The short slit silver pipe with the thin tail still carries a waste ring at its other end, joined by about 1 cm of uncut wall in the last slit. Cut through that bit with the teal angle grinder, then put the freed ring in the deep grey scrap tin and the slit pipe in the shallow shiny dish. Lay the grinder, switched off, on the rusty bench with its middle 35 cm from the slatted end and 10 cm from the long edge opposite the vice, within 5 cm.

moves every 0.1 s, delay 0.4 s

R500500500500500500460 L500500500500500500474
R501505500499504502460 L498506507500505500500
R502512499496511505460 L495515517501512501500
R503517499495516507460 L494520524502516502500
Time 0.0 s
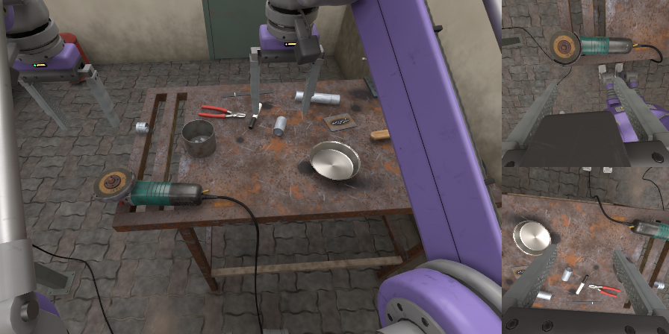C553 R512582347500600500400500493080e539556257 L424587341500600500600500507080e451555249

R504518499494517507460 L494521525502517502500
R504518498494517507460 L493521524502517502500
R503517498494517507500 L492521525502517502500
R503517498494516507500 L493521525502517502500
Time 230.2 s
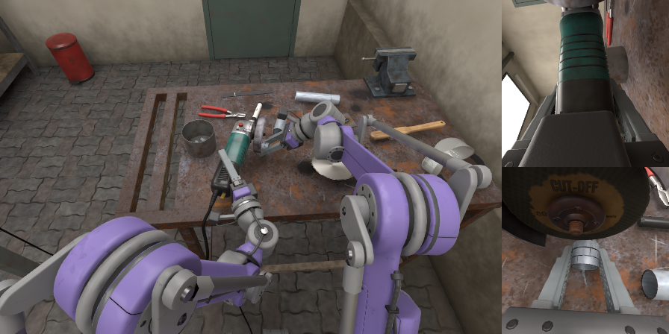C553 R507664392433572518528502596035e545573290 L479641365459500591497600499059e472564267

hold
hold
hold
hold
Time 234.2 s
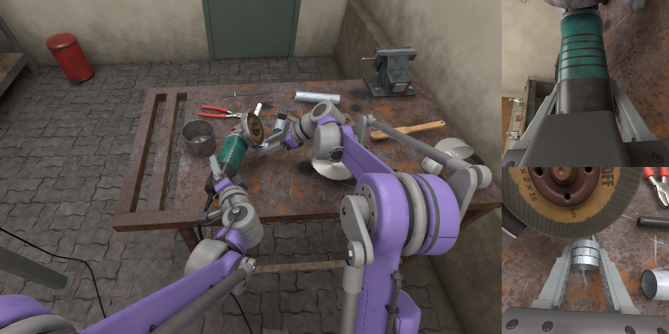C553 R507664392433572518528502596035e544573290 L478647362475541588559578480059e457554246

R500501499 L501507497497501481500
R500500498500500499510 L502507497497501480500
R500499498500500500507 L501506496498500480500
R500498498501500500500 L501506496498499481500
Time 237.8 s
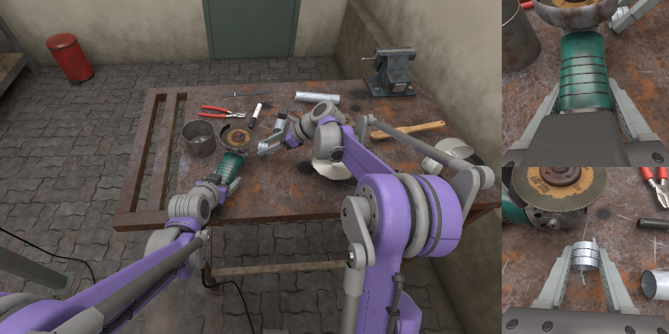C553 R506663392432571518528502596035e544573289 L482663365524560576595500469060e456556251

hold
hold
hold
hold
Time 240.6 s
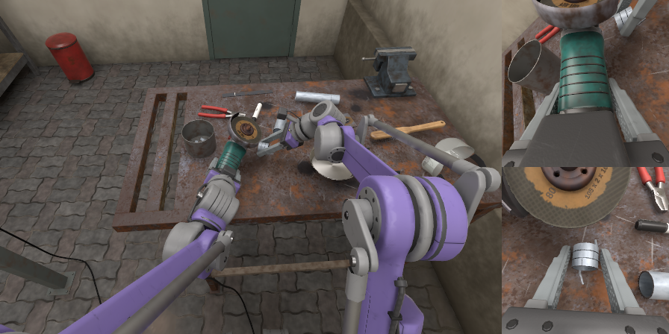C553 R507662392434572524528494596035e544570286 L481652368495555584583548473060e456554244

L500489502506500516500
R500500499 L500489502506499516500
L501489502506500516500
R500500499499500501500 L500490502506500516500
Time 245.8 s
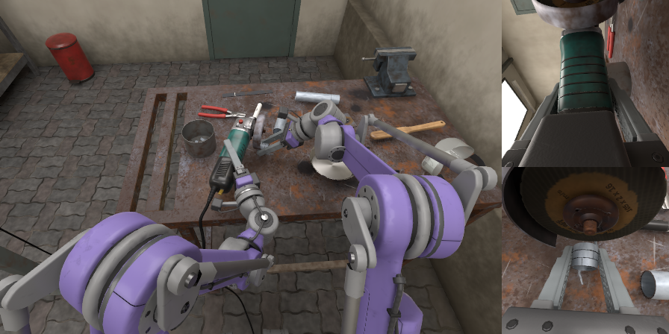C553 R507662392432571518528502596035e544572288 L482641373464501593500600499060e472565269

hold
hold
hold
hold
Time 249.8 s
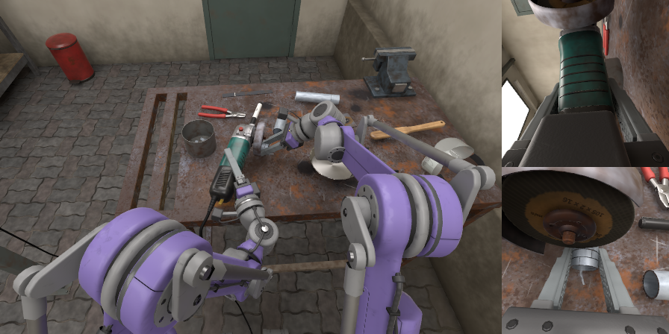C553 R506663391432571518528502596035e544572289 L482644368464500593498600499061e474567271

hold
hold
hold
hold
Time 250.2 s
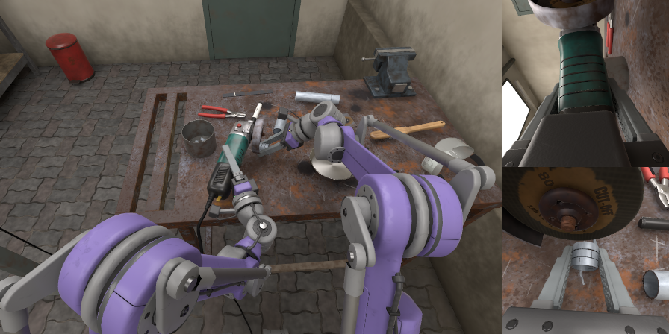C553 R506663391432571518528502596035e545572289 L481642369464500593498600500061e472565269

hold
hold
hold
hold
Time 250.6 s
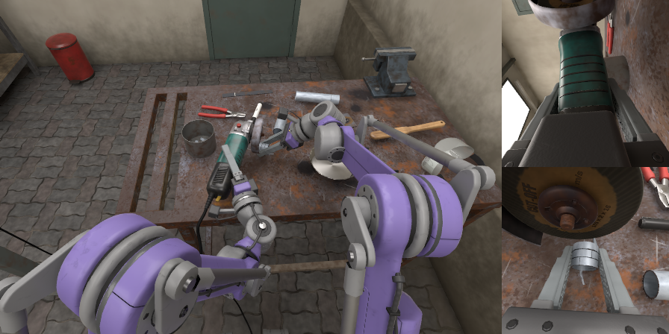C553 R506663391432571518528502596035e544572289 L481641369464500593498600500061e472565269

hold
hold
hold
hold
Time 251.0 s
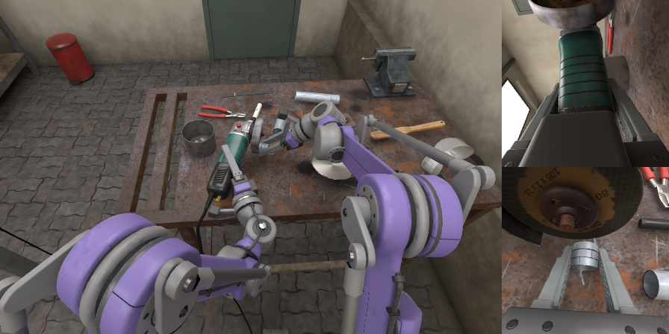C553 R506663391432571518528502596035e544572289 L481641369464500593498600500061e472565269

hold
hold
hold
hold
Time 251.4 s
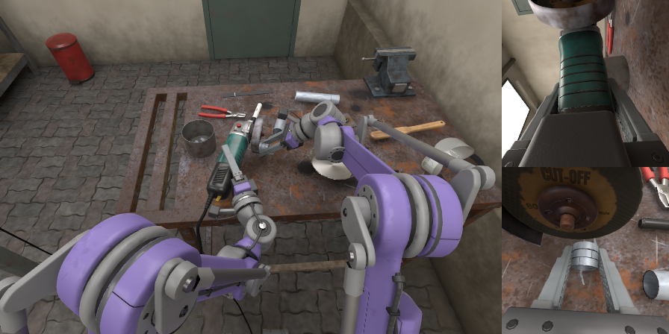C553 R506663391432571518528502596035e544572289 L481641369464500593498600500061e472565269

R501508501
hold
hold
hold
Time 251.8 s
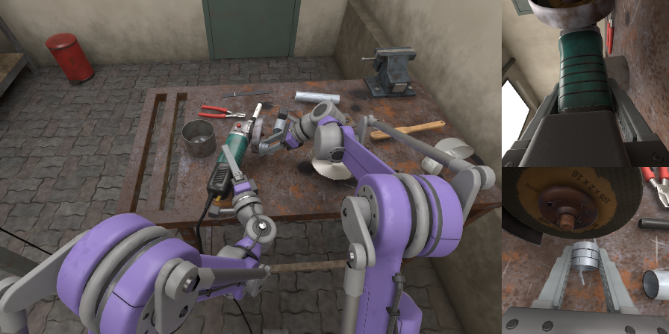C553 R506663391432571518528502596035e544572289 L481641369464500593498600500061e472565269

hold
hold
R500507501
hold
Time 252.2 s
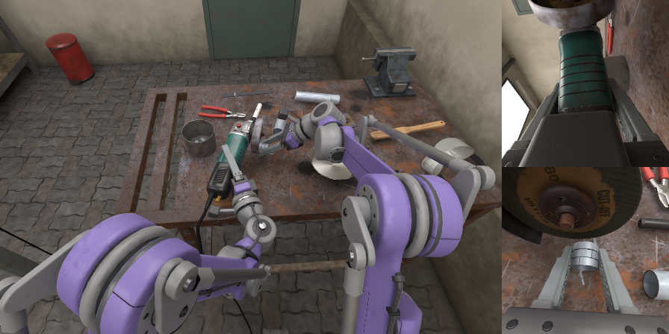C553 R507663392432571518528502596035e545573289 L481641369464500593498600500061e472565269

hold
hold
hold
hold
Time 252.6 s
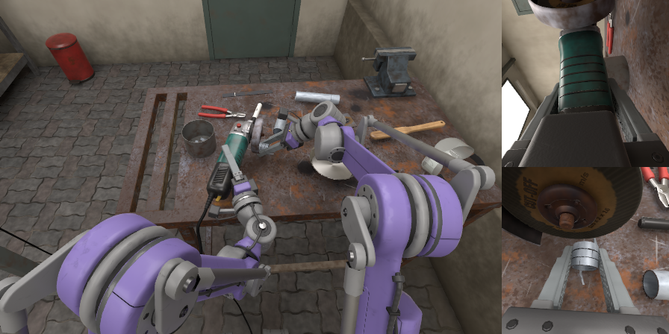C553 R506663392432571518528502596035e545573289 L481641369464500593498600500061e472565269

hold
hold
hold
hold
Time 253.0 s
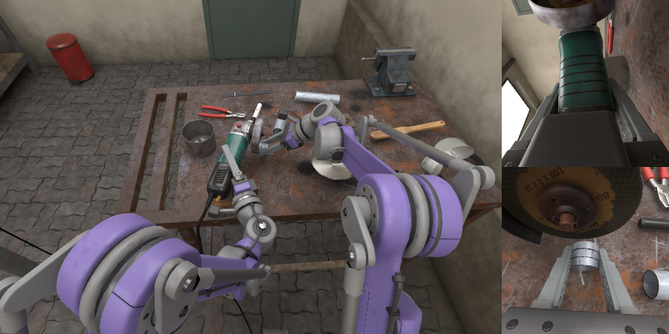C553 R506663392432571518528502596035e545573289 L481641369464500593498600500061e472565269

hold
hold
hold
hold
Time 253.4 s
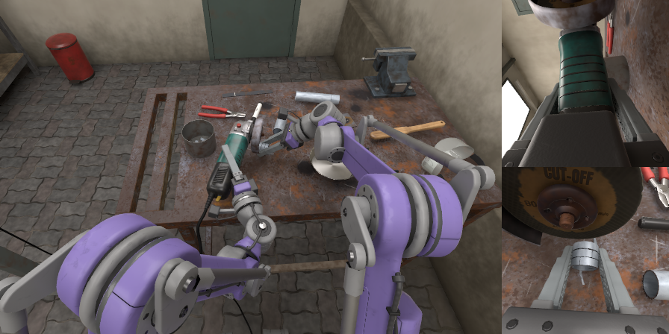C553 R506663392432571518528502596035e545573289 L481641369464500593498600500061e472565269

hold
hold
L504501502502500501500
L507504503502500503500
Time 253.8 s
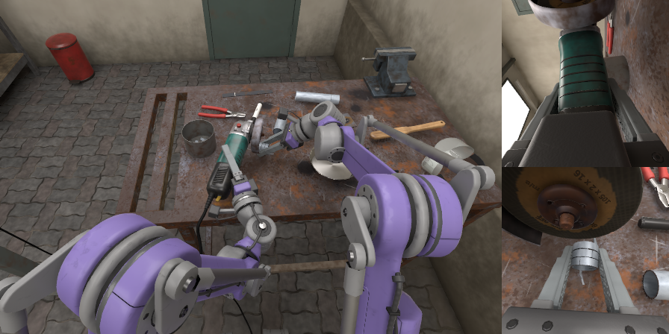C553 R506663392432571518528502596035e545573289 L481641369464500593498600500061e472565269

L506505503502500502500
L502503501
L499502500
L499501500
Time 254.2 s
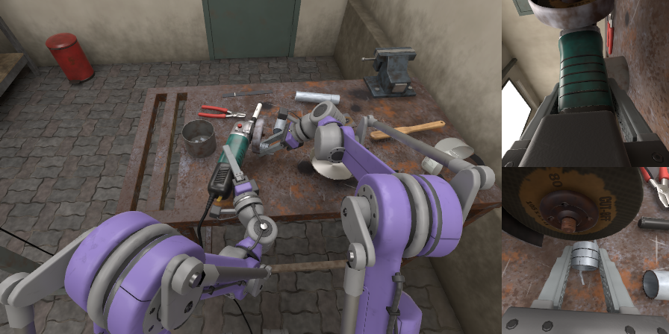C553 R507663392432571518528502596035e545573289 L482642369464498593496600500061e473565270

L500500500
hold
L500499499
R501506501
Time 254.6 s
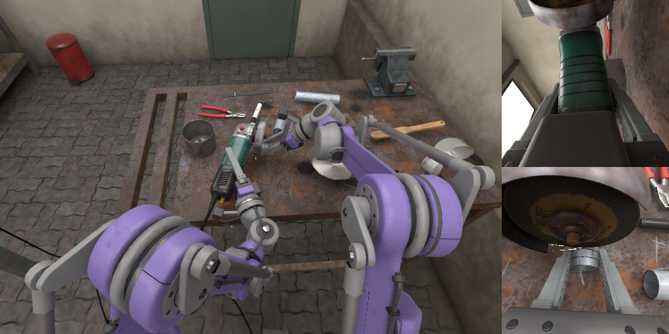C553 R506663391432571518528502596035e545573289 L483645369464496593495600502061e476568273

hold
L500498499
hold
hold
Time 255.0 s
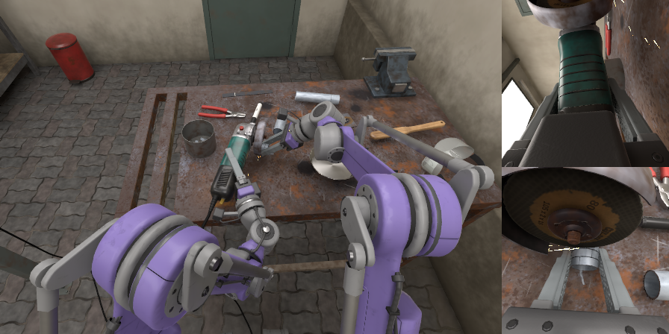C553 R506664391432572517527502596035e544573289 L483645369463496593495600502061e476569274

R500505502 L500498499
L499499499
hold
hold
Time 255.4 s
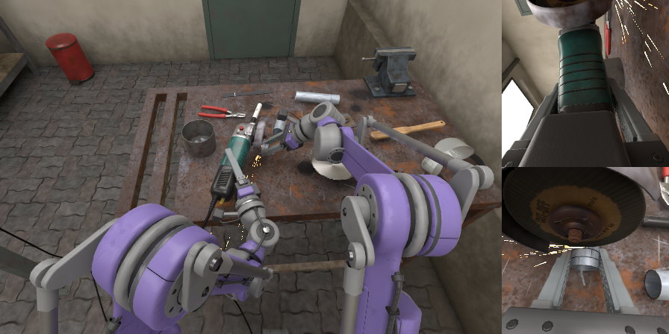C553 R506664391432571518527502596036e544573289 L483645369463497593495600502061e476569273

L500499499
hold
hold
hold
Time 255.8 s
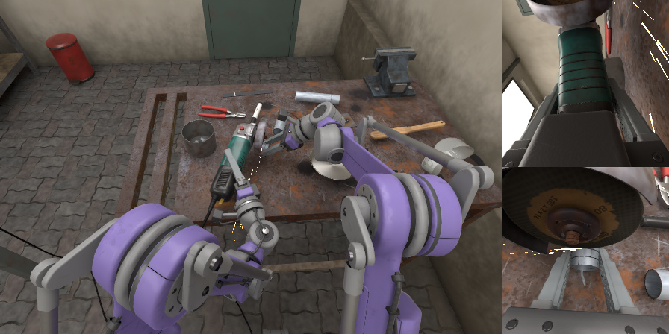C553 R506664391432571518528502596036e544573289 L482645368464496593495600502060e476569274

hold
hold
hold
hold
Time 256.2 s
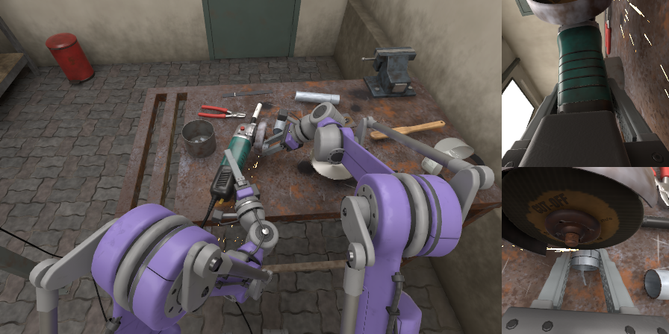C553 R506664391432571518528502596036e544573289 L482645368463496593495600502060e476569274

hold
hold
L500493501
L499489500
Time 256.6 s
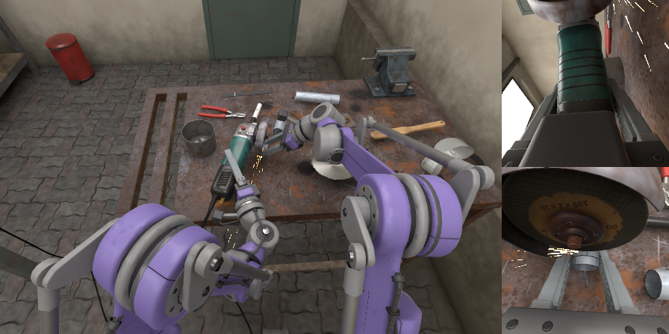C553 R506664391432571518528502596036e544573289 L482645368464496593495600502060e476569274

L497492501499500501500
L496492502
L497494502502500499500
L499496501503500497500
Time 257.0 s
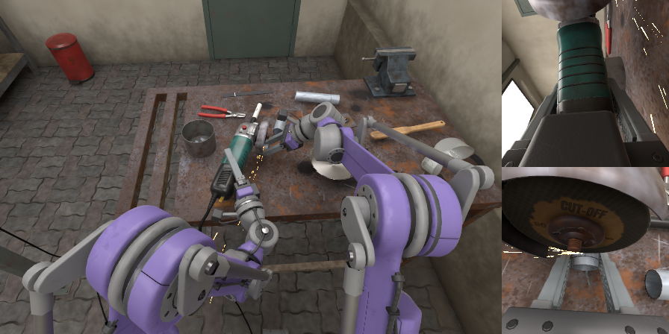C554 R512667391432571518527502596035e550576289 L487647368463498593494600500060e480570271

hold
L500497500502500499500
hold
hold
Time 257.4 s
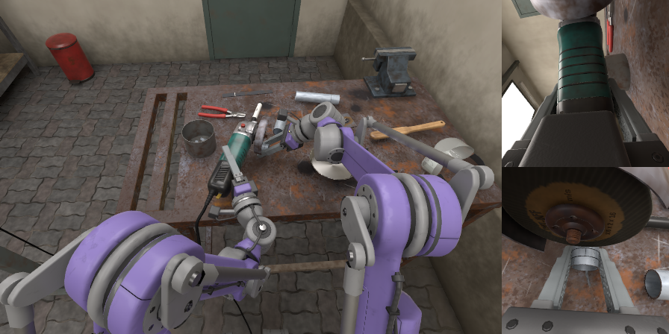C553 R506664391432571518528502596035e544573289 L481642368464498593494600500060e473566270

L500498501
hold
hold
hold
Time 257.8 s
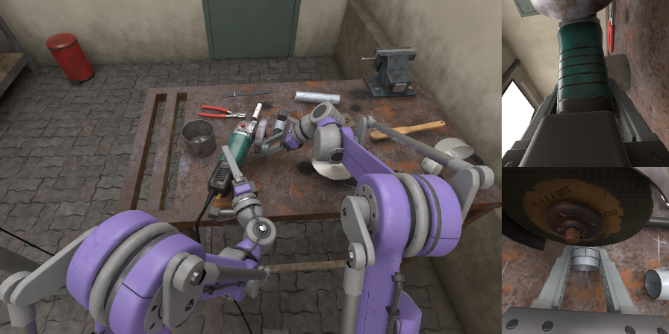C553 R506664391432571518528502596035e544573289 L481642368464497593494600500060e473566270

hold
hold
hold
hold
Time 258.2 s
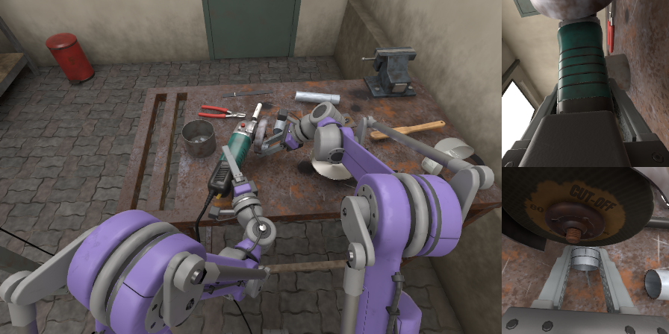C553 R506664391432571518528502596035e544573289 L481642368464497593494600500060e473566270

hold
hold
hold
hold
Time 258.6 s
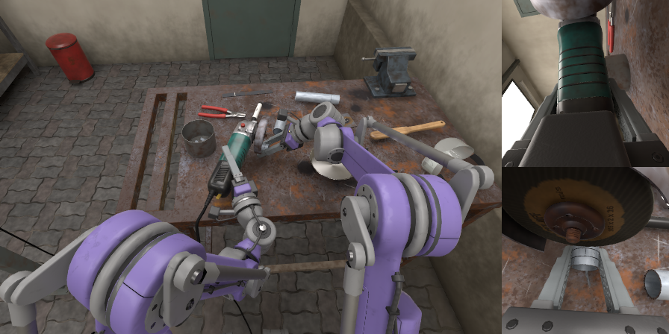C553 R506664391432571518528502596035e544573289 L481642368464497593494600500060e473566270

hold
hold
hold
hold
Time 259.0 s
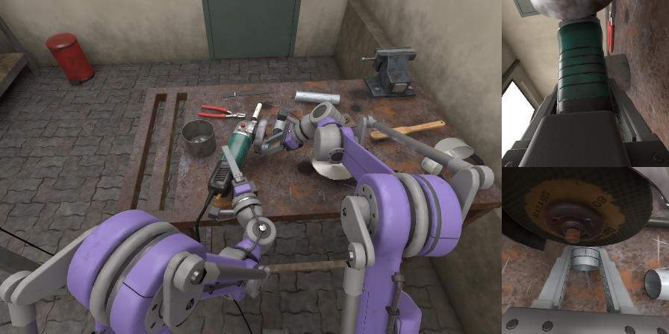C553 R506664391432571518528502596035e544573289 L481642368464497593494600500060e473566270

hold
hold
R500502500500500499510 L498497502
R500500499501500499508 L496497505
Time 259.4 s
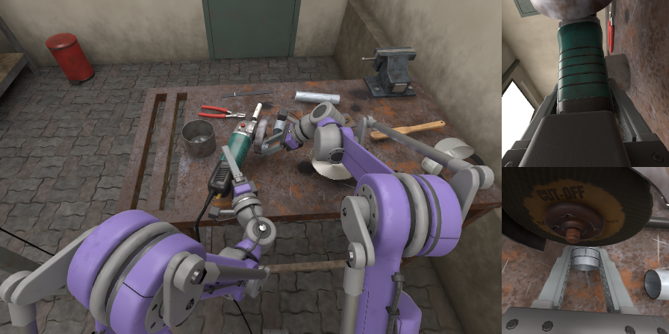C553 R506664391432571518528502596035e544573289 L481642368464497593494600500060e473566270

R501496499506500498500 L494497506
R502493499512500496500 L495497504
R503493497515500495500 L497496501
R504494497515500496500
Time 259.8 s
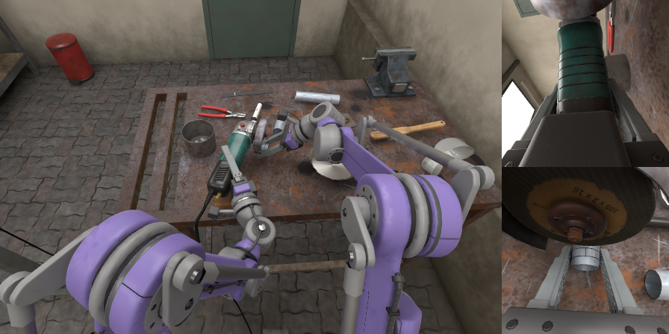C553 R506664391433572518528501596045e544572288 L480642369464497593494600500060e472566270

R503496498515500496500 L500497499
R501499499514500496500
R500500499508500497500
R500499499503500499500
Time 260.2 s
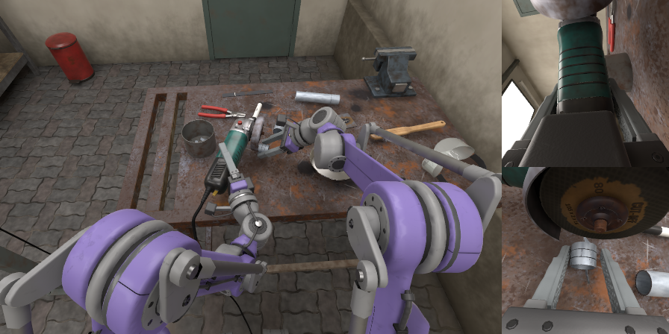C553 R508661390437571532527481594043e544567281 L478642370464497593494600500060e472566270

hold
R500500500500500500460
R500500500500500500460
R500500499500500500460
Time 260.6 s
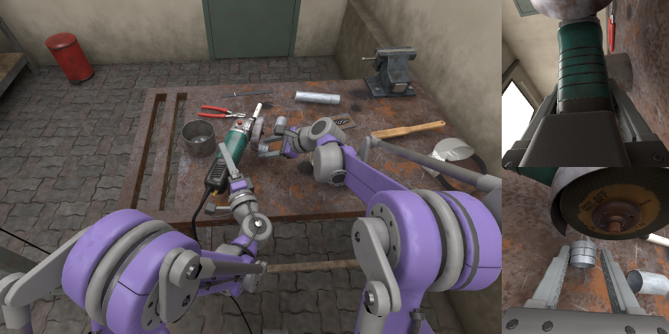C553 R508661390440568541526468591043e543565278 L478642370464497593494600500060e472566270

R501500499500500500464
hold
R500500499
R500500499499500500500
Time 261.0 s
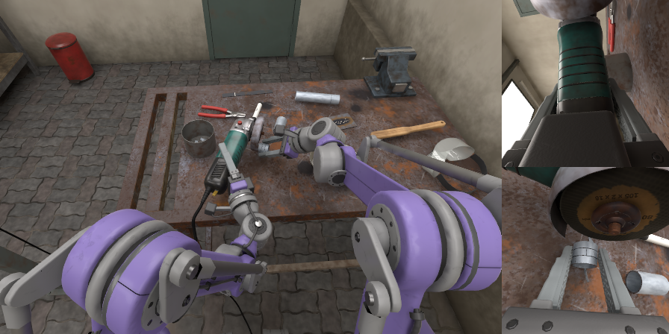C554 R513664391440568541526467591035e549568278 L484645371463497593494600500060e477569270

R500499499493500502500
R500499499487500504500
R500499500485500505500
R500500500484500505500
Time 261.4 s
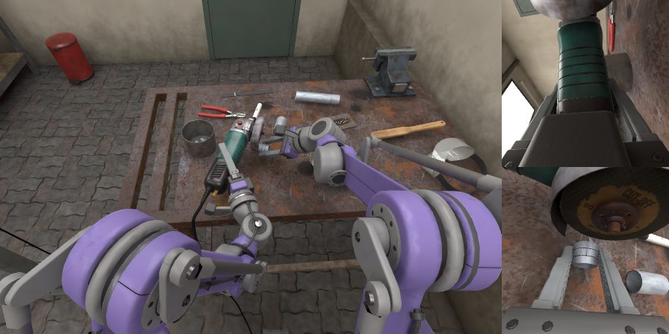C553 R508661390440568541526468591035e543565278 L478642370464497593494600500060e472566270

R500500499484500504500
R500500499484500504500
R500500499484500505500
R500501499485500505500
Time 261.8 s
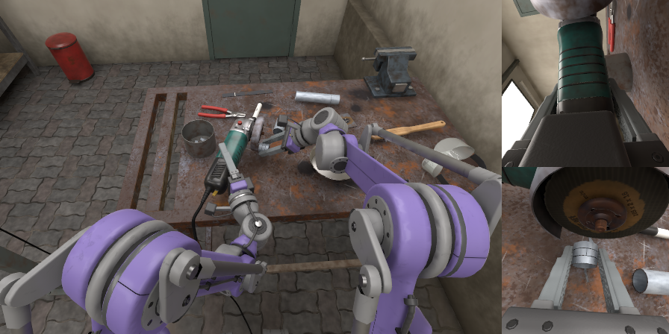C553 R508661390436571528527487595035e544567282 L478642370464497593494600500060e472566270

R500501499485501505500
R499501499485500504510
R499501499491500502508
R499500499497500501500
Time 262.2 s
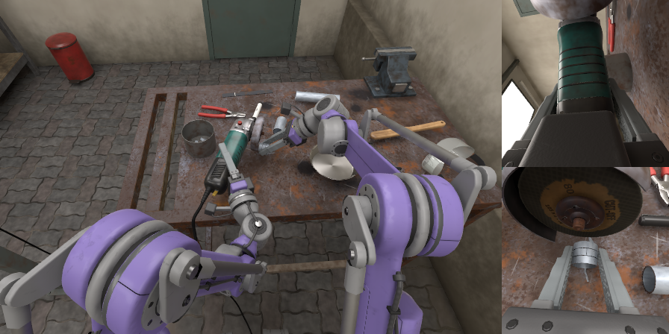C553 R508661390431571511527512595035e545573289 L478642370464497593494600500060e472566270

R500499499
R500500499501500500503
R500500500506500498500
R500500500511500497500
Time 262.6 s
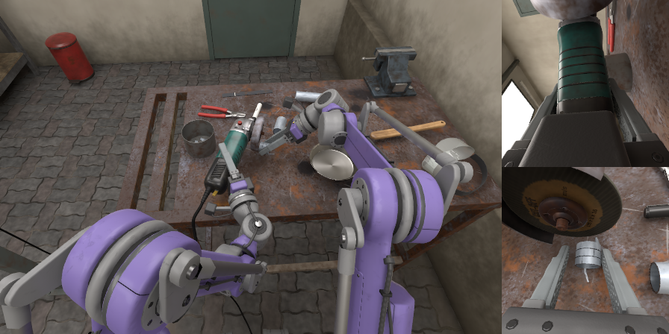C554 R513664390428569499526529592043e552582295 L484645371463498593494600500060e477569270

R499500499514500496500
R499500499515500496500
R499500499514500496500
R500500499513500496500
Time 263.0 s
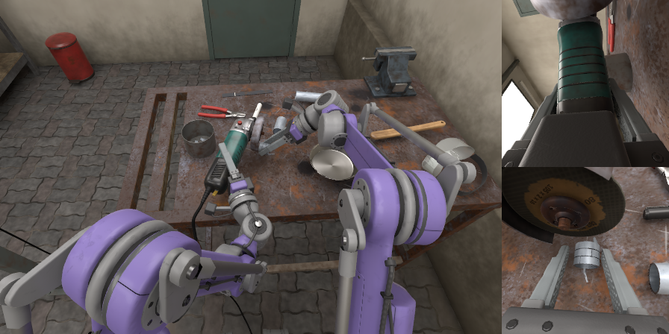C554 R513664391429570503527524593046e552581294 L484645371463498593494600500060e477569270

R500500500508500497500
hold
hold
hold
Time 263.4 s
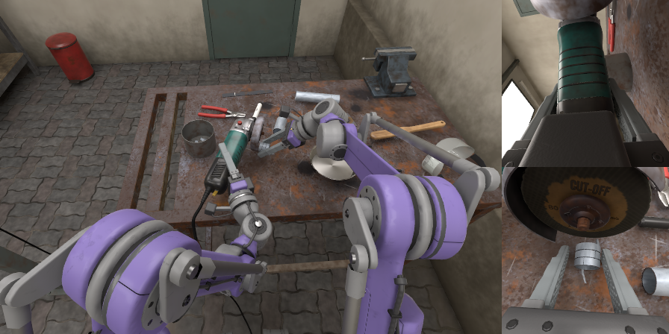C553 R507661390433572518527502596046e545572288 L478642371464497593494600500060e472566270

hold
hold
L500496498
hold
